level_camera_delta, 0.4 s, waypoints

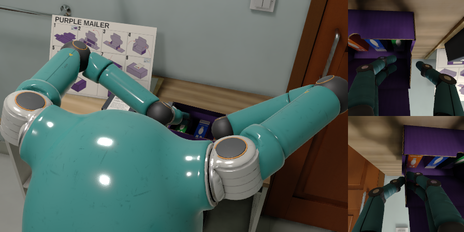R 216 885 995, 20 64 74, -97 4 23, 0, tips 0 -9 145, 12 7 147, -12 6 146. L 37 883 1051, 22 63 74, -94 -5 32, 41, tips 0 30 145, 12 -28 146, -12 -28 147. Base. Camera 995, 2 64 76, 100 -4 0

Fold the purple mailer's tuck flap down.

R500501500500500500500t500506498i500494497m500499499 L496489487500500500499t500499500i500499500m500499500 B500500500
